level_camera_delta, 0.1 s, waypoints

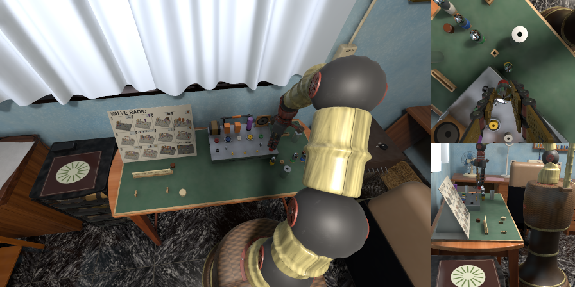R 298 786 558, 1 100 0, -59 1 -81, 29. Base. Camera 959, 0 82 58, 100 0 0

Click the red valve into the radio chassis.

R444498516500518501492 B500500500
